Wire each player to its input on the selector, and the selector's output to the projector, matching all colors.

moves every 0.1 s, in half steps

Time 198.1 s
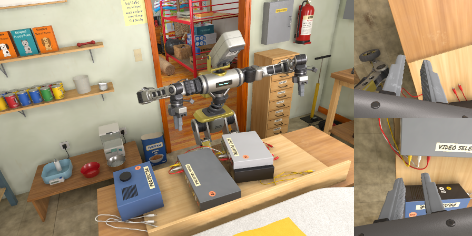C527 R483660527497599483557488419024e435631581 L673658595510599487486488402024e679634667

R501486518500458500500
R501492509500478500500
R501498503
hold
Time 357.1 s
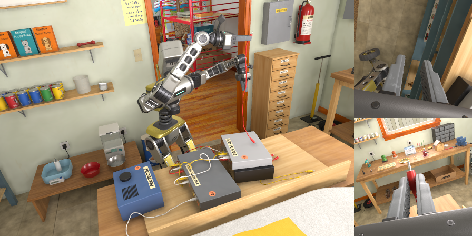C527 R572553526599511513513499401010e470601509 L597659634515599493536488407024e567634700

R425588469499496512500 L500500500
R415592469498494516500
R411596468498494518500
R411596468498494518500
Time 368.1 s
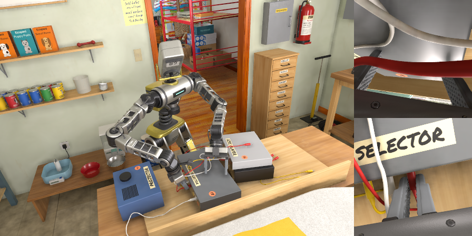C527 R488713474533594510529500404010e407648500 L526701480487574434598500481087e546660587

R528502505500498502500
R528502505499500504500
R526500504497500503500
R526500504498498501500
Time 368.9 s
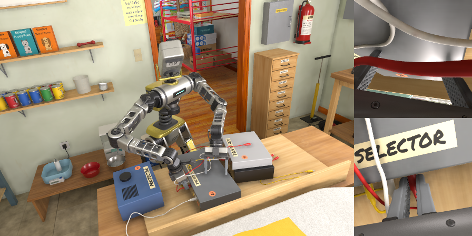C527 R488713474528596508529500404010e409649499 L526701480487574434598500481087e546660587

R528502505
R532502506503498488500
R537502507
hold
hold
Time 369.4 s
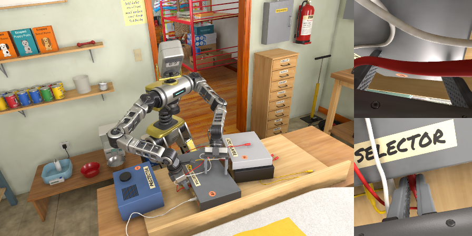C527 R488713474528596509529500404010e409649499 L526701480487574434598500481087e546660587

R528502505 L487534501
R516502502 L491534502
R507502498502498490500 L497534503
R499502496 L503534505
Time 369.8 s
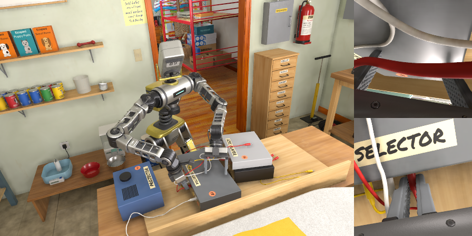C527 R488713474531595509530500404010e408649500 L526701480487574434598500481087e546660587

R499502496 L505534505
hold
hold
hold
R499502496500500498514 L505532505
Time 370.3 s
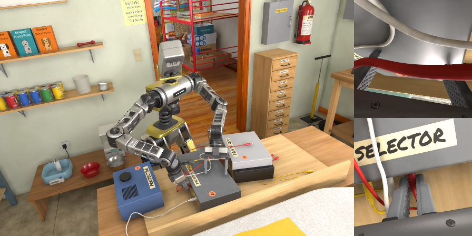C527 R488713474532594510530500405010e407649500 L526701480487573433598500481087e546660587

L503516503
R497498497 L500496502507502498460
R492480498 L500472502504502499460
R488452497 L503448511502502499460
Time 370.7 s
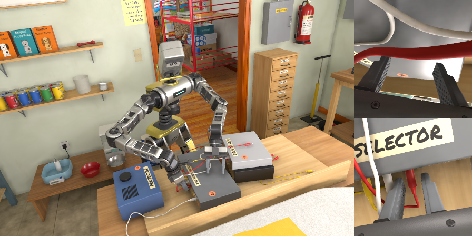C527 R487712473532594510530500404024e406648500 L525699480487575435598500481047e546658587

R492422500 L515446547507506498477
R503400503 L528456587511512497500
R525392514502502500500 L536464612514516495500
R547398526502504500500 L536468622514518495500
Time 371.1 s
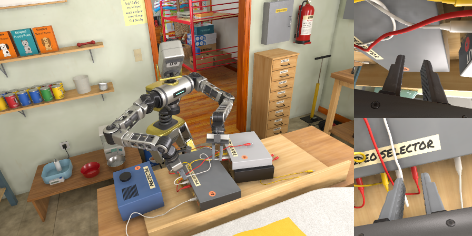C527 R488692474533594510529500404024e405644500 L530689496485579441596499474024e561655596

R574430543500506500500 L537470625516518494500
R598464555500508500500e573508473 L539472625516518494500
R610486562500508500500 L543472624516518492500
R612492563500508500500 L547476625516520492500
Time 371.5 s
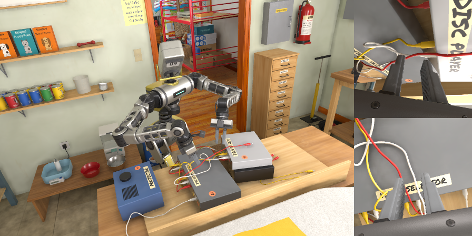C527 R507682485533594508524500403024e420645495 L538683522482586452592497461024e576652613

R612496565500508500500 L550478624517522490500
R612496563500508500500 L554480625517522490500
R612494563500508498500 L556478623515522487500
R610492562500508498500 L556480623515522487500
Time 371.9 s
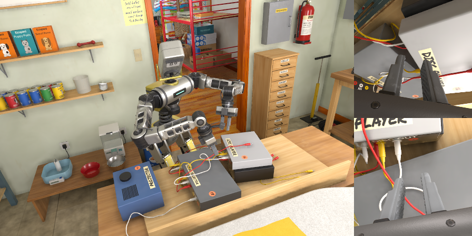C527 R531680498533594506518500402024e443648493 L549678548483592464585495447024e584648632

R610490562500508500500 L557480621515522487500
R610484562500508500500 L557480621515522487500
R608474562499508498500 L558478624514522485500
R601468558499508498500 L558480624514522485500
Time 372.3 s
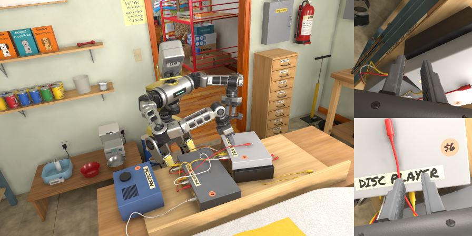C527 R555677512533594504512500401024e468646498 L561673573488596476575493434024e587644652

R579470546500506500500 L559478622514522485500
R554478532500504500500 L559478620512522484500
R527488515 L559476620510522484500
R509496504 L561476618511524482500
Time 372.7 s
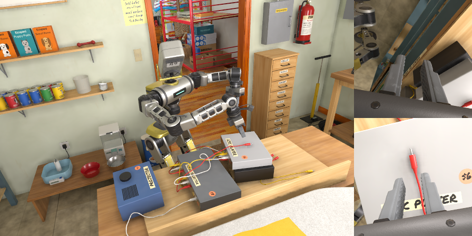C527 R567672519533594503509500400024e481641505 L573669599496599485563491423024e583640674

L568474616511524482500
L574472611511524480500
L575470605509524480500
L573470596509524482500
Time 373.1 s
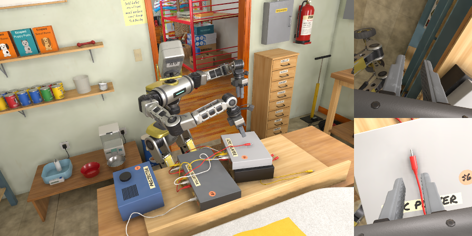C527 R567672519534594503509500400024e481641505 L588663622508599491547488412024e573636693

L559476576508520485500
L541484551505514489500
L520492526
L508498510501502496500
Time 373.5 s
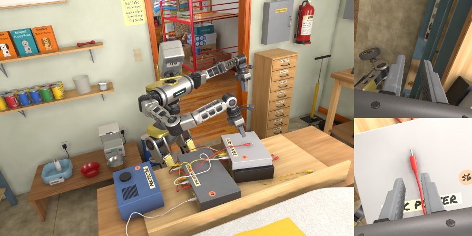C527 R567672519534594503509500400024e481642505 L597659634515599493536488408024e568635700

hold
hold
L499500498
hold
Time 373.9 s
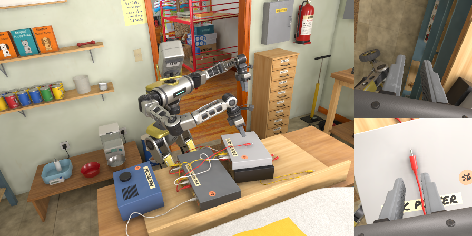C527 R567672519534594503509500400024e481642505 L597659634516599493536488407024e567635700

R500500502
hold
hold
hold
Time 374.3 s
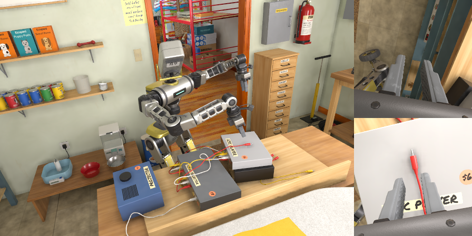C527 R567672519534594503509500400024e481642505 L597659634516599493536488407024e567635700

R506518499
R515538498
R521554497
R523560498
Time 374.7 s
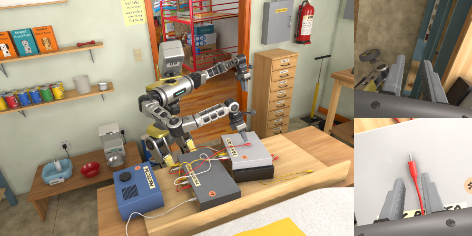C527 R570680519534594503509500400024e482644506 L597659634516599493536488407024e567635700

R520554501
R516542502
R510530500
R504522501
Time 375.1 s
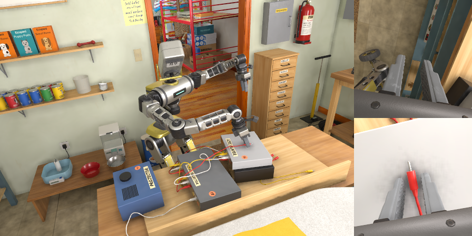C527 R574688519534594503509500400024e484648508 L597659634516599493536488407024e567635700

hold
hold
hold
hold
R498506500500500500476
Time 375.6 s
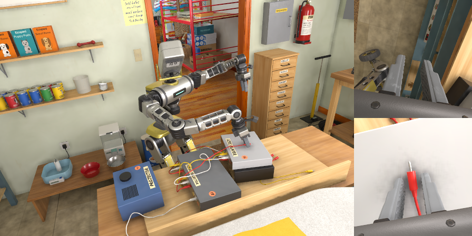C527 R573688519534594503509500400024e484649508 L597659634516599493536488407024e567635700

R498504500
hold
hold
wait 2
R498484500 L496504476499494504500
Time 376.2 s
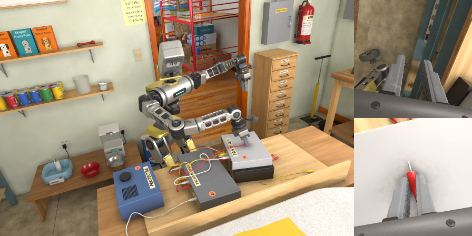C527 R573688519535594503509500400010e484649508 L597659634516599493536488407024e567635700

R495464497 L490508448498488510500
R471448483500500498500 L482514415496482516500
R443452465501502494500 L475520391493478519500e558512414
R419468451502502492500 L470522373491474520500e555510402
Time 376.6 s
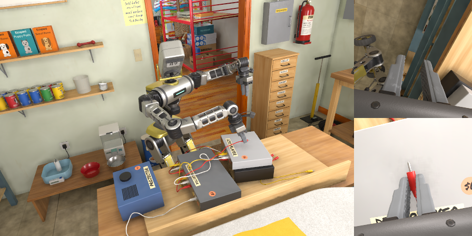C527 R569681517535593502509499400010e478646504 L594661621508599492546489412024e577637687

R408486446502500492500 L469520367491472520500e547512400
R402498445502500492500 L471520369488472522500
R403506443502502492500 L473520368486472521500
R412530449501502494500 L473520368485474519500
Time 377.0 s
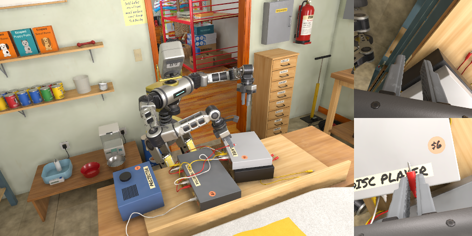C527 R550678505542591503508500400010e455649495 L588665593495599485564492424024e586640665

R426552457501500496500 L473520368485474517500
R446552468501500496500 L473520368484472517500
R466538479 L473520366483472518500
R483522492 L475520366482474516500
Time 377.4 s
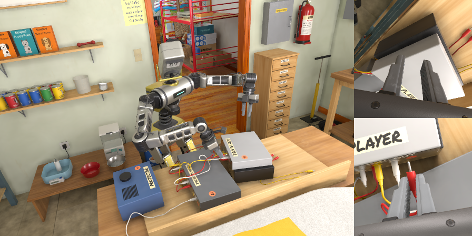C527 R535688497545589504507500400010e440653494 L581670561485595472580495441024e587644644

R495508497 L477520367480474516500
L477520367480474514500
L477518367478472513540
L478518365479472511540
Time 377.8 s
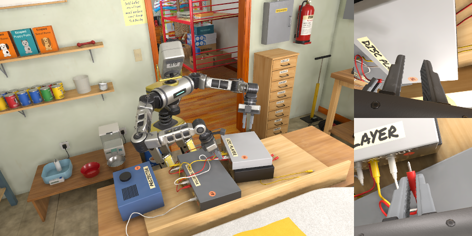C527 R534689496545589503507500400010e439654494 L576674533481588456590498457026e583647626

L480518365477474511540
L481518368477474509531
L483520376478476507500
L488532406483482504500
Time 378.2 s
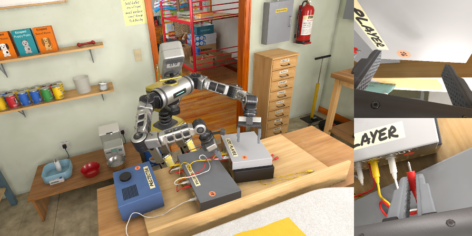C527 R534689496545589503507500400010e439654494 L571678505484579441597500475088e573650608

L496544441487488503500
L502546474
L504542493
L502534500
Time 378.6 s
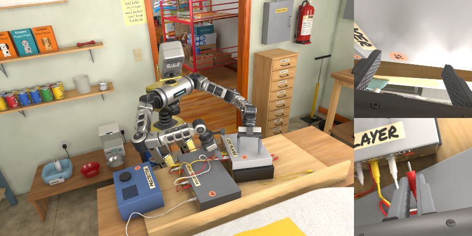C527 R534689496545589503507500400010e439654494 L570686497486575436598500480088e569654604

L501528502
L501526502502498500500
hold
hold
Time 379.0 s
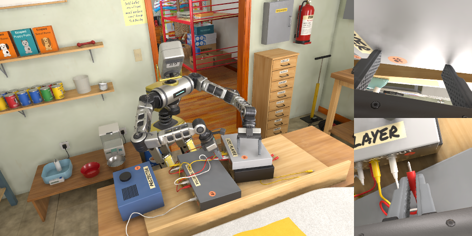C527 R534689497545589503507500400010e439653494 L570688497487574434598500480088e569655604

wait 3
R503502497
hold
hold
R500502498
hold
R500504498
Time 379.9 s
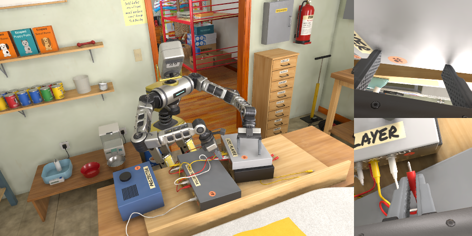C527 R534689497545589503507500400010e439654494 L570688497487574434598500480088e569656604

R504516499500500508500
R509530498498500516500
R513538499498500518500
R513538499499500514500
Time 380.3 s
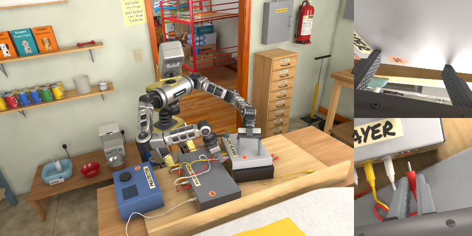C527 R536695497536593502507500400010e444654494 L570688497487574434598500480088e569656604

R515524499
R516512500
R519504498
R517502498
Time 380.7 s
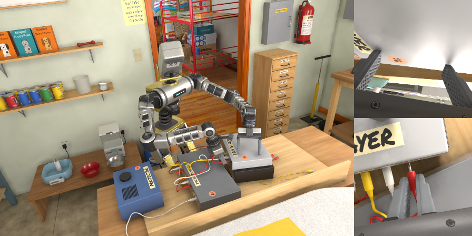C527 R539697497534594502507500400010e449655495 L570688497487574434598500480088e569656604

R511500499
hold
hold
R513502499 L500528502
R520502501 L496530501
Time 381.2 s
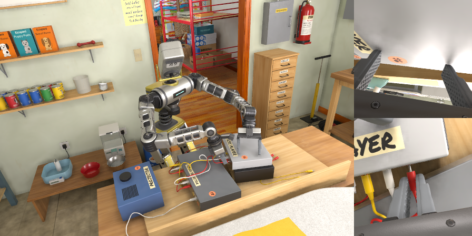C527 R540697497534594502507500400010e450655495 L570688497487574434598500480088e569656604

R525502500 L490536500
R527502500 L484540500
R525500500500500498500
hold
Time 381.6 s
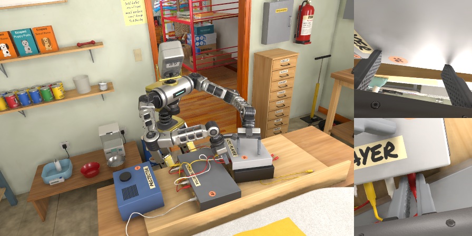C527 R542697497531595502507500400010e454655496 L570688497488573433598500481087e569656605

hold
R508502500 L491540502
R499502498 L499540506
R497502497
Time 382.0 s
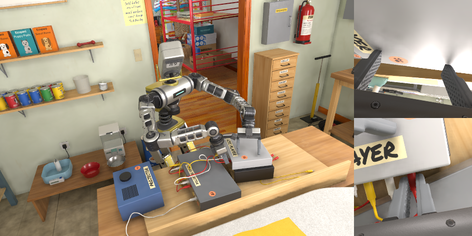C527 R542697497533594502507500400010e453655495 L570688497487573433598500481087e570656605

hold
hold
R499502498500500500514
hold
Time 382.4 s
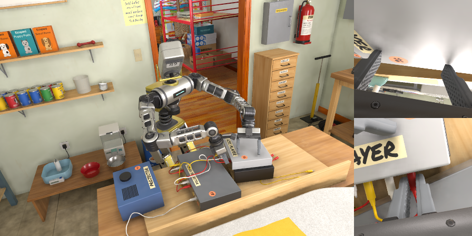C527 R542697497534594502507499400023e452655495 L570688497487573433598500481087e570656605

hold
hold
R500500498 L501538504
R495482497 L500520502
R483460496501498502500 L500498500509502498460
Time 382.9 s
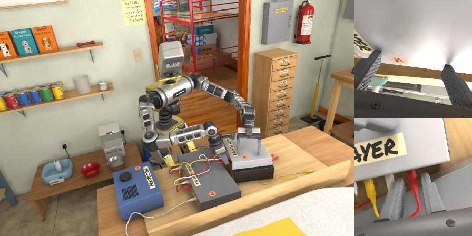C527 R541695497534594502507499400024e451655495 L570688497487573433598500481087e570656605

R455450491499486506500 L500476502506502499460
R426448490495470511500 L502452509504502499460
R400450488492456515500 L509450548509508496477
R386452484489448518500e430458493 L516464586514516495500
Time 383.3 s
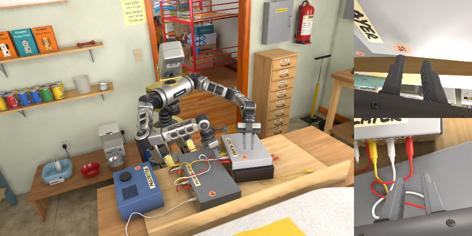C527 R527684495527596505526497404024e442649493 L570680501487577438598500478024e572651606

R379454480487444519500e424462498 L522476612518522494500
R377456480485444517500e423470504 L521482625521524491500
R378458478484444515500e419472509 L522486629521526489500
R380454478482444514500 L524484629519526488500
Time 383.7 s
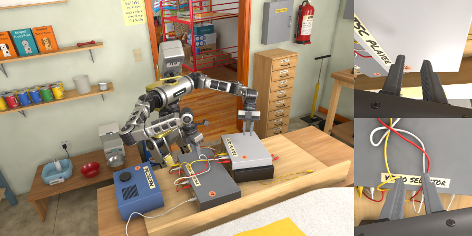C527 R501675491514599502563493422024e425642493 L575676526483586451593497462024e581648622

R382454479480442514500 L526482630519526488500
R382454477481442510500 L526482630519526488500
R388456476482446508500 L526484630518526486500
R398460479482450506500 L526484630518526484500
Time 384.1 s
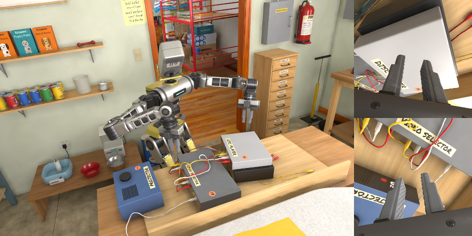C527 R477665486508599492589489455024e406637500 L580672553484593466584495446024e586645640

R423470485484462504500 L526482630518526484500
R449480489489474501500 L526482630516526483500
R477490494496486501500 L528482628515526483500
R492496498 L528482628515526483500
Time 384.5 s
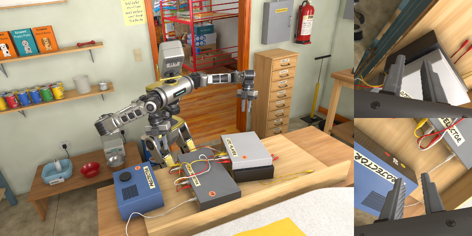C527 R465660484509599486596488476024e395635506 L585668580490597479572492431024e587641659

L528482628515526481500
L528480628513528481500
L528480628511528480500
L528480627511526480500
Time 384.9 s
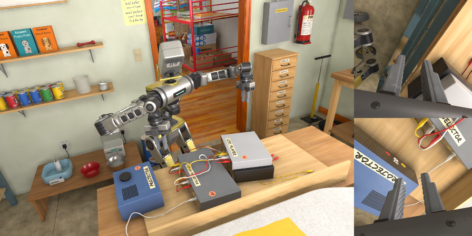C527 R464660484509599486596488476024e395635506 L590665604500599487557490419024e581638679

L527482622511526480500
L526482613509524482500
L519486589506518485500
L514490561505512489500
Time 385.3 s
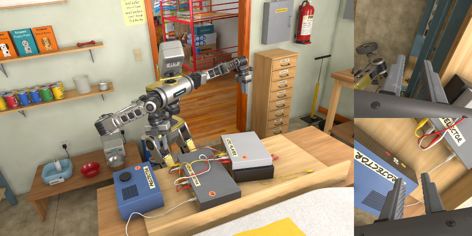C527 R464660484509599486596488476024e395635506 L596660630513599492539488409024e570635698

L507496531503508495500
hold
L500500500500500500500
hold
hold
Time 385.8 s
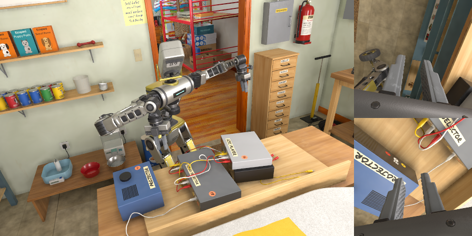C527 R465660484509599486596488476024e395635506 L597660634515599493536488407024e567635701

hold
hold
R500500502
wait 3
B500500498
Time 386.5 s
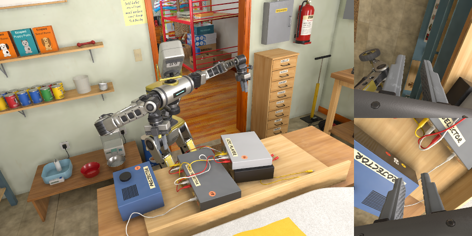C527 R464660484509599486596488476024e395635506 L597660634515599493536488407024e567635700

B500500492
B500500482
B500500472
R498500500 L500500498 B500500463
